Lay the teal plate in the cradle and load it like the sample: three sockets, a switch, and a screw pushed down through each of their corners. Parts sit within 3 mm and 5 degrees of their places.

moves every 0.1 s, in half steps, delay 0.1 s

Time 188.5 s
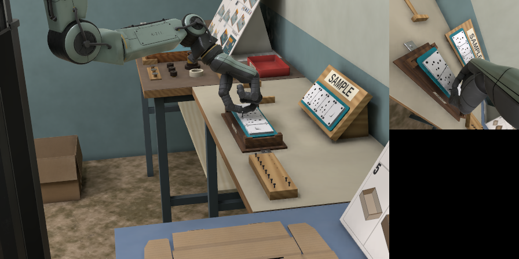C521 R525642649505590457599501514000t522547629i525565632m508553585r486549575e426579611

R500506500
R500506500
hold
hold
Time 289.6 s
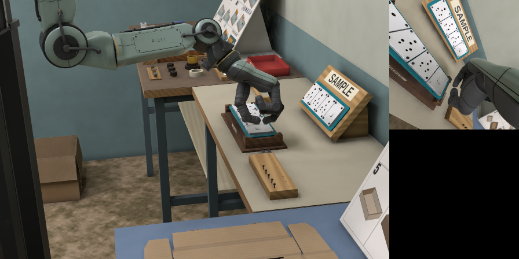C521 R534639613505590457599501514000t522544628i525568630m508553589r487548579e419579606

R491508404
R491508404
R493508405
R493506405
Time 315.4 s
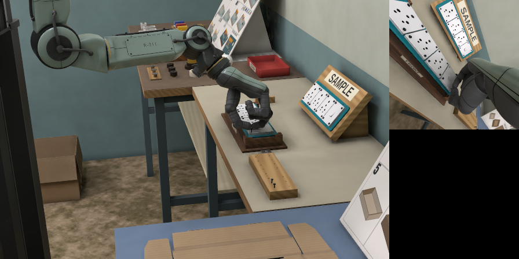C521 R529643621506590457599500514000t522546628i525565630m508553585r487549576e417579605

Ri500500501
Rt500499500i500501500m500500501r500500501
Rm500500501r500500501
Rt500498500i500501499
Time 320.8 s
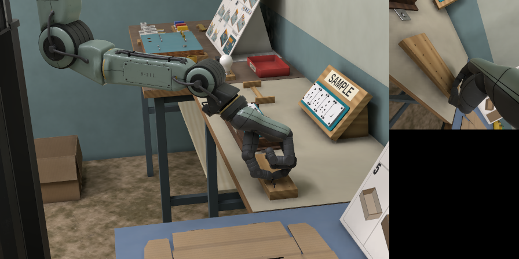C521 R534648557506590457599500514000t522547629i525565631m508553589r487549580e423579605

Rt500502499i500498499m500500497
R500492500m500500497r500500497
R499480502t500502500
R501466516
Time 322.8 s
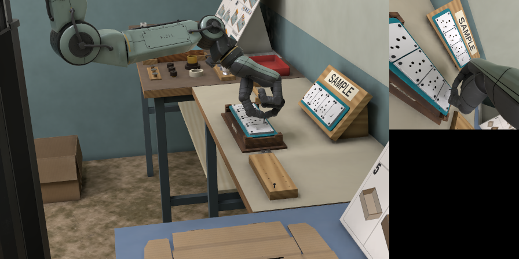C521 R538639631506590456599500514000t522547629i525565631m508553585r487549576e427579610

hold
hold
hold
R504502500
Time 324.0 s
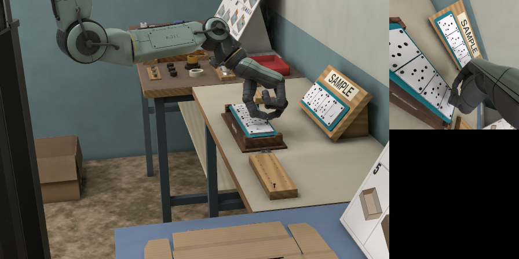C521 R540641633506590457599500514000t522547629i525565631m508553585r487549576e431579612

R500506500
R498506499
R500504500
R499506502
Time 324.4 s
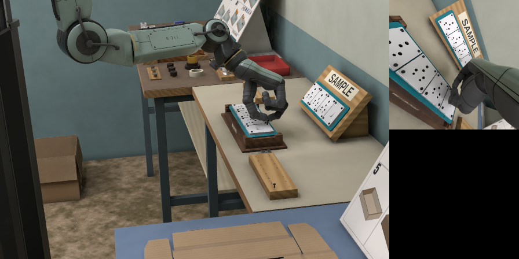C521 R540642633506590457599500514000t522547629i525565631m508553585r487549576e431579612

R499506502
hold
hold
hold
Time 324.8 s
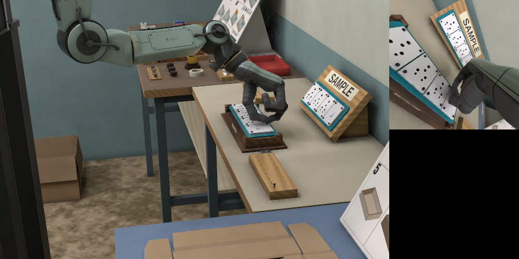C521 R540643633506590457599500514000t522547629i525565631m508553585r487549576e431579612

Ri500499499
Rt499500500i500499500
Rt500499500i500501500
hold
Rt500497500i499504500m500500501r500500501
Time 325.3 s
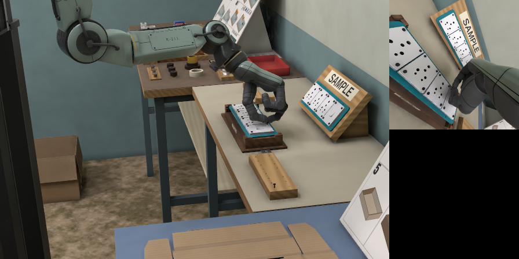C521 R540643633506590457599500514000t522546629i525565631m508553585r487549576e431579612

Rt500497500i499504500m500500502r500500502
Rt500498500m500500503r500500503
hold
R500496500m500500502r500500502
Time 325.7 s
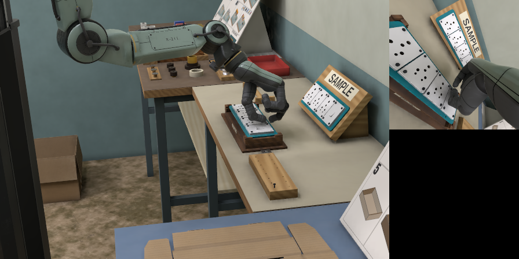C521 R540643633506590457599500514000t522543629i524569631m508553587r487549578e431579612

R500488500m500500502
R492486498
R478492496
R476502495
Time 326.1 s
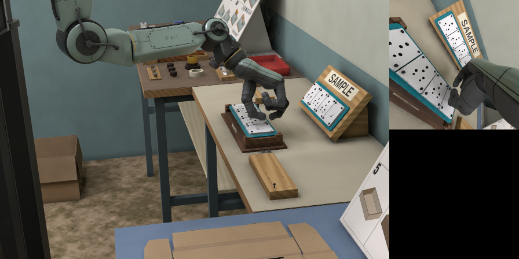C521 R539641633506590457599500514000t522543629i524569631m508553589r487549579e430579611

R488512497
R498518499
R502516501
R502510501
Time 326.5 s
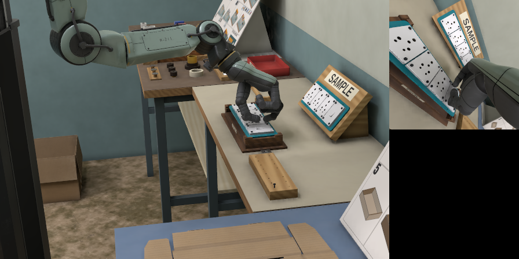C521 R536644632506590457599500514000t522543629i524569631m508553589r487549580e428579610

hold
R498502499
R498494499i500502501
R499488484
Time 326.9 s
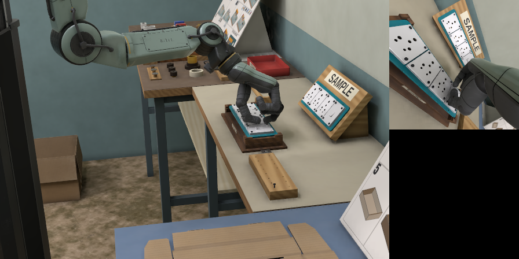C521 R536644633506590457599500514000t522543629i524569630m508553589r487549580e427579610

R500484455
R498488428i500499500
R496494407i500499500
R499498397
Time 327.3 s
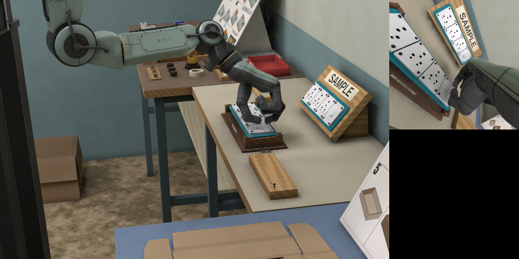C521 R536641621506590457599500514000t522543629i525569631m508553589r487549580e422579607

R497502396
R499502397
R497502396
R497500396
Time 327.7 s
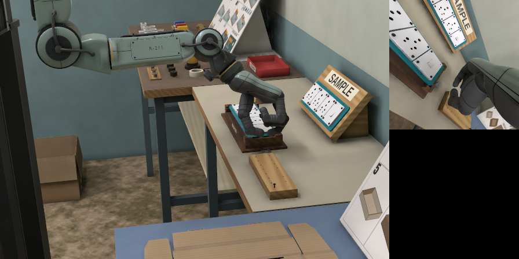C521 R536642601506590457599501514000t522543629i525569631m508553589r487549580e418579606

R497500396
R497500396
R497502396
R499502397
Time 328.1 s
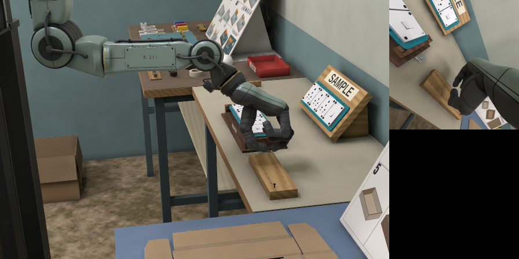C521 R535642575506590457599500514000t522543629i525569631m508553589r487549580e419579607

R499500397
R498504408
R498512430
R498514459
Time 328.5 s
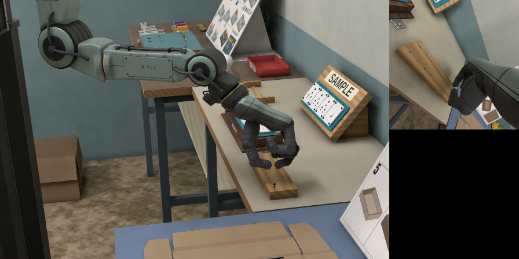C521 R535642556506590457599500514000t522543629i525569631m508553589r487549580e423579605

R499506484
hold
R500500500
hold
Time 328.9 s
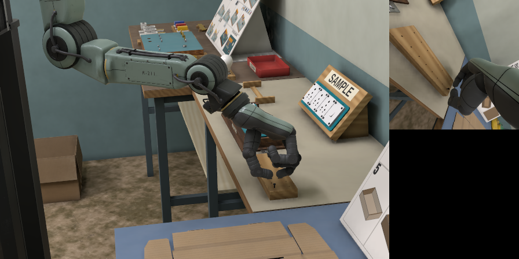C521 R534644551506590457599500514000t522543629i525569631m508553589r487549580e425579604

R500506500
R500514504
R500518504
R501514503
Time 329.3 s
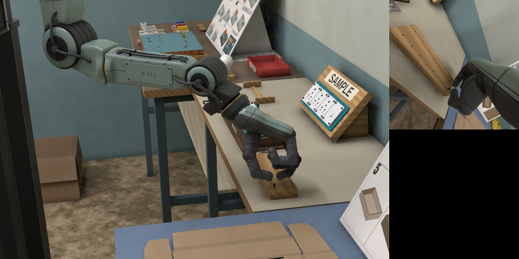C521 R534646551506590457599500514000t522543629i525569631m508553589r487549580e425579604

R500508500
R500504500
hold
hold
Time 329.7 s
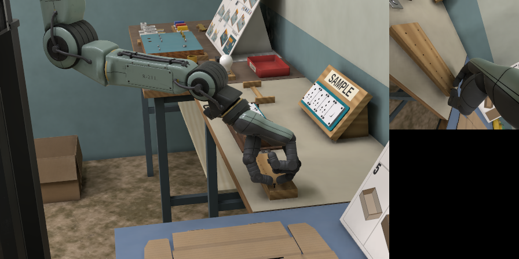C521 R535648551506590457599500514000t522543629i525569631m508553589r487549580e426579604

hold
R499500502
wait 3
Rt500504500i500496500
Rt500505500i500495500
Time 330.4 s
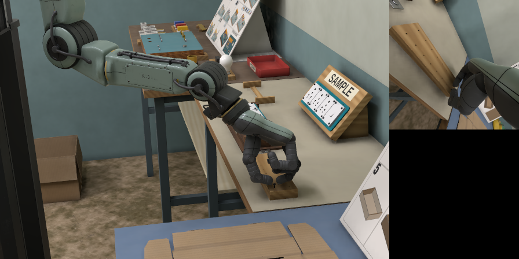C521 R534648551506590457599500514000t522543629i525569631m508553589r487549580e425579604

Rt500505500i500495500
Rt500504500i500496500
Rt501501499i501498499m500500499r500500499
Rm500500497r500500498
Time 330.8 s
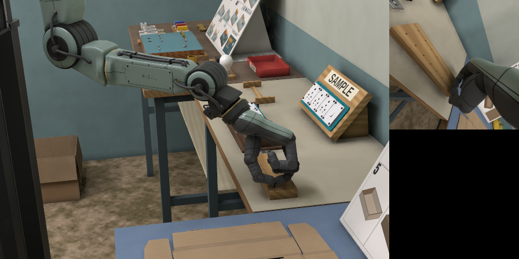C521 R535648551506590457599500514000t522547630i525565632m508553589r487549580e425579604

R500496500m500500497r500500497
R500488500i500499499m500500497r500500497
R501474512
R501460530
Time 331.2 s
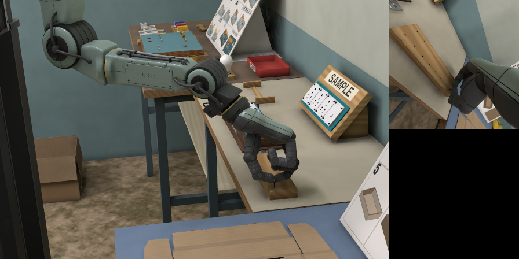C521 R535645552506590457599500514000t522547629i525565631m508553585r487549576e425579604

R503462557
R503480589
R505494607
R505498612
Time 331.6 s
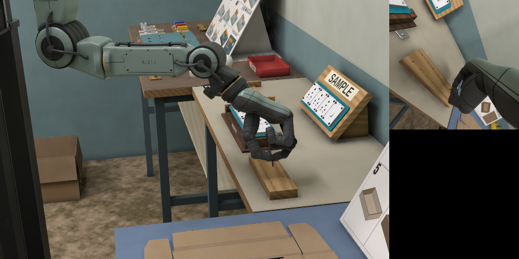C521 R535640567506590456599500514000t522547629i525565631m508553585r487549576e421579606

R505500612
R506500610
R506498610
R505498612
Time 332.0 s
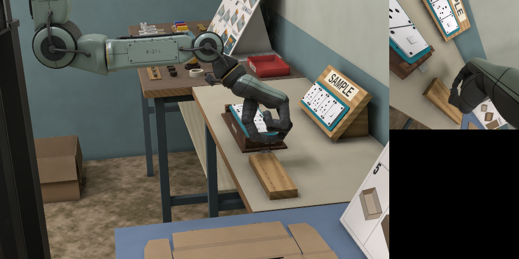C521 R536639594506590456599500514000t522547629i525565631m508553585r487549576e418579606

R505498612
R506498610
R505502598
R504508578
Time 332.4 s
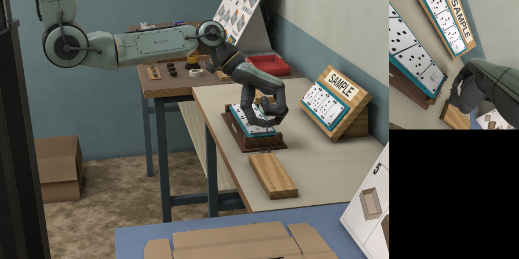C521 R537639615506589456599500514000t522547629i525565631m508553585r487549576e422579607

R502510550
R501506521
hold
hold
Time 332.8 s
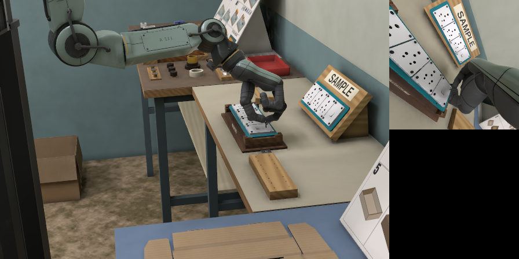C521 R538640624506590456599500514000t522547629i525565631m508553585r487549576e426579609

hold
R508500497
R515502496
R515502496
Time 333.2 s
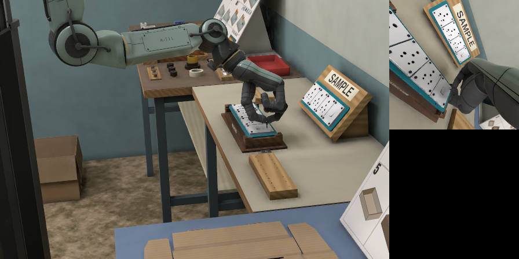C521 R539640624506590457599500514000t522547629i525565631m508553585r487549576e427579609

R508502497
R504502497
R503502499
R503504499
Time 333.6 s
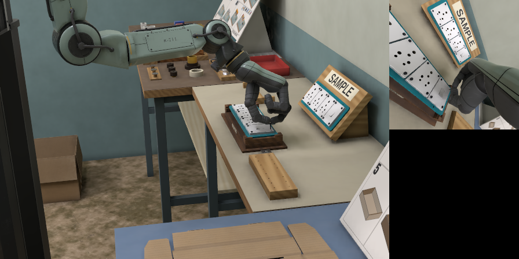C521 R541641623506590457599500514000t522547629i525565631m508553585r487549576e428579609

R503504499
R501504498
R501504498
R499506497
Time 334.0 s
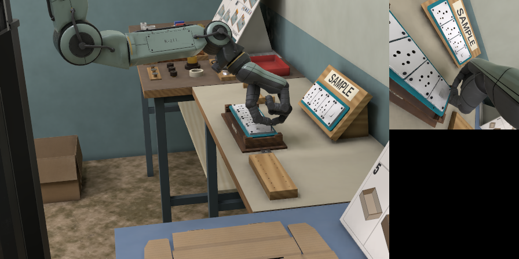C521 R541642623506590457599500514000t522547629i525565631m508553585r487549576e428579610

R498506499
R498506499
R501506498
hold
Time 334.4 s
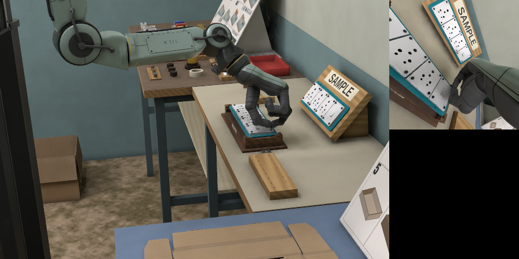C521 R541643623506590457599500514000t522547629i525565631m508553585r487549576e428579610

hold
hold
hold
Rt500501500i500499500
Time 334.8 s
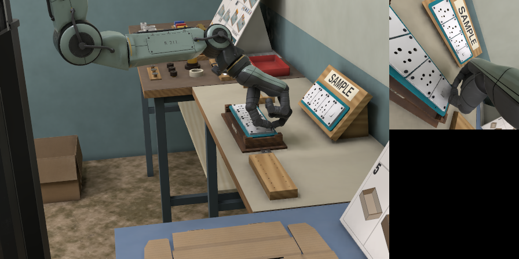C521 R541643623506590457599500514000t522547629i525565631m508553585r487549576e428579610

Rt500499500i500501500
hold
Rt500498500i500502500
Rt500495500i499505500m500500502r500500502
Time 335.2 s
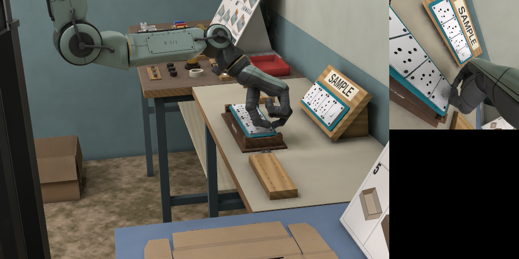C521 R541643623506590457599500514000t522546629i525565631m508553585r487549576e428579610

Rt500493500i499507500m500500503r500500503
Rt500495500i499506500
Rm500500502r500500502
hold
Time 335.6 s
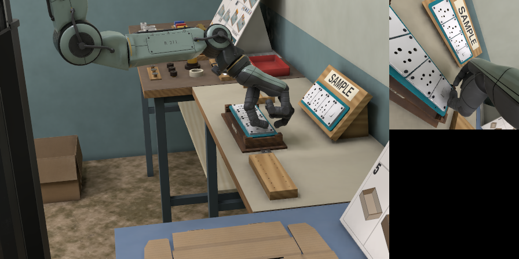C521 R541643623506590457599500514004t522540629i524573631m508553588r487549578e428579610

R500496500
R500488500m500500501
R492486498
R480492495
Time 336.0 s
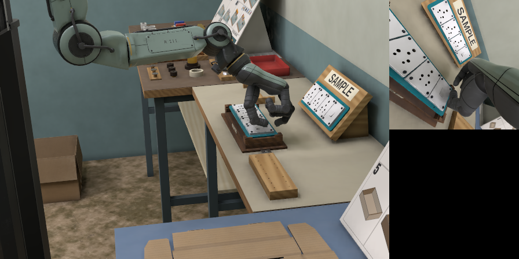C521 R540641622506590457599500514005t522539629i524573631m508553590r487549579e427579609

R479502497
R489512499
R498518499
R500516500
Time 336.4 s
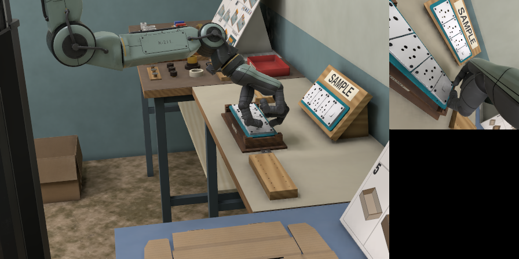C521 R538643622506590457599500514005t522539629i524573631m508553590r487549579e425579608

R500510500
hold
R499500497
R501492498
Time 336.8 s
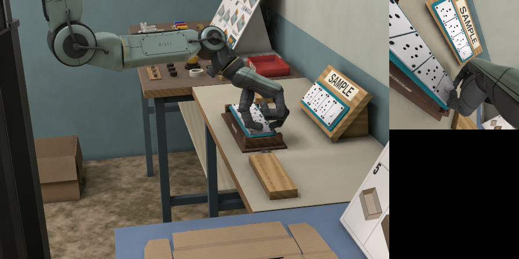C521 R538644622506590457599500514004t522539629i524573630m508553590r487549579e425579608

R500474496
R498448490
R493430472
R489426450
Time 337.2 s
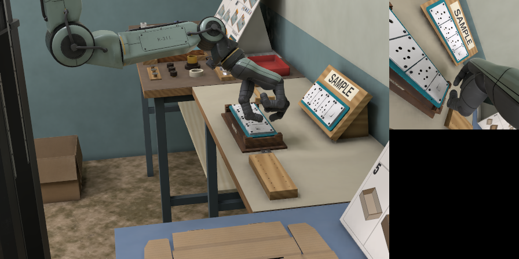C521 R537634619506590457599500514005t522539629i524573631m508553590r487549579e423579607

R487434440
R489444446
R493462463
R499484484
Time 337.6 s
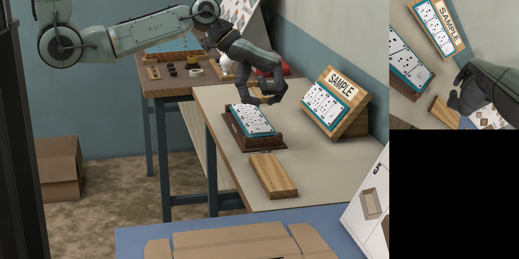C521 R535623609506590457599500514005t522539629i524573631m508553590r487549579e419579606

R501496498
hold
R500500500
hold
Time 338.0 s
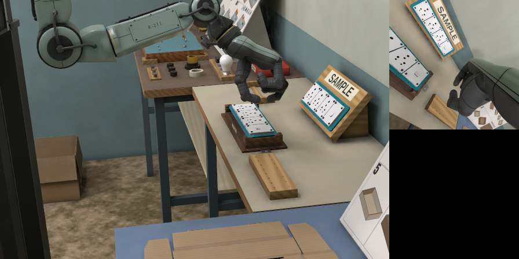C521 R535621608506590457599500514005t522539629i524573631m508553590r487549579e419579606

hold
hold
hold
hold
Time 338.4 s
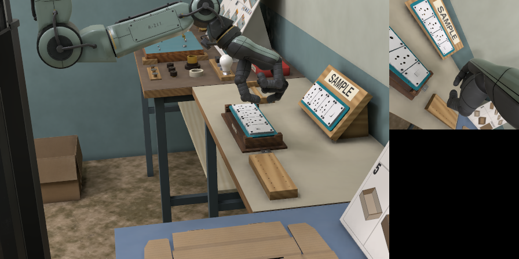C521 R535621608506590457599500514005t522539629i524573631m508553590r487549579e419579606

hold
hold
hold
hold
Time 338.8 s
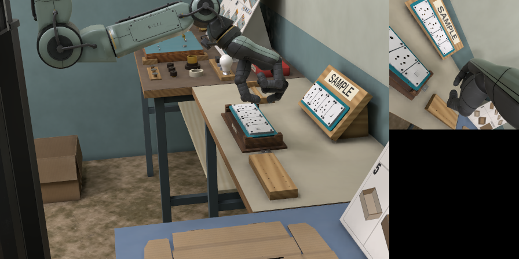C521 R535621608506590457599500514005t522539629i524573631m508553590r487549579e419579606

done
